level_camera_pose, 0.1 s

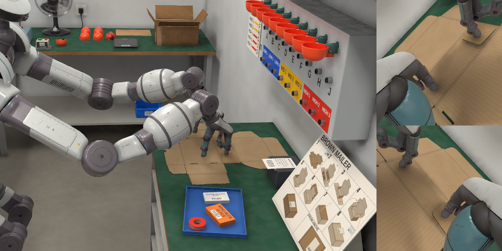R 151 914 1774, -12 99 -7, 85 14 50, 60, tips 22 2 153, 20 111 155, 9 55 93. L 125 922 1968, -14 99 3, -96 -14 24, 61, tips 22 -3 153, 21 -114 154, 9 -54 93. Base. Camera 952, 2 41 91, 100 -4 0
R538729693488599493585514550060t500500500i500500500m500500500 L531731742486599503404486524061t500500500i500500500m500500500 B500500500

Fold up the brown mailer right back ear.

R538730693486599492585516550061i502503500 L531726747484599504404484524063i500495499
